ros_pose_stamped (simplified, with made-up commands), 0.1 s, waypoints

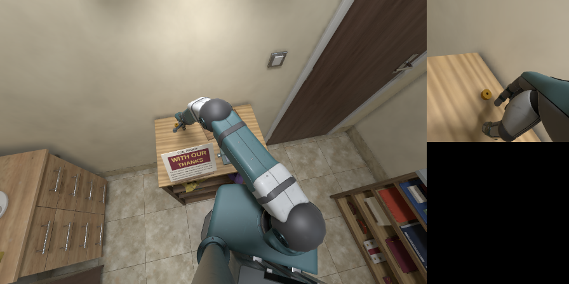R 501 512 51, -4 0 -100, 70 71 -2, 21, tips 15 22 124, 15 72 125, 6 44 74. Base. Head 14 63. Camera 1 189 950, 44 11 -89, 24 -97 0
pose: {position: {x: 0.5007, y: 0.5117, z: 0.0514}, orientation: {x: -0.379, y: -0.925, z: 0.005, w: 0.018}}
gripper: {position: 0.0210}
thumb: {thumb_x: 0.0146, thumb_y: 0.0219, thumb_z: 0.1242}
index: {index_x: 0.0150, index_y: 0.0721, index_z: 0.1255}
middle: {middle_x: 0.0062, middle_y: 0.0436, middle_z: 0.0737}
base: {forward: 0.0000, left: 0.0000, turn_left: 0.000}
head: {pan: 0.245, tilt: 1.104}

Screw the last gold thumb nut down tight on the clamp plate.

pose: {position: {x: 0.5099, y: 0.5501, z: 0.0446}, orientation: {x: -0.349, y: -0.937, z: 0.009, w: 0.005}}
gripper: {position: 0.0213}
thumb: {thumb_x: 0.0148, thumb_y: 0.0220, thumb_z: 0.1242}
index: {index_x: 0.0149, index_y: 0.0716, index_z: 0.1254}
middle: {middle_x: 0.0062, middle_y: 0.0438, middle_z: 0.0740}
base: {forward: -0.0001, left: 0.0000, turn_left: 0.001}
head: {pan: 0.243, tilt: 1.103}
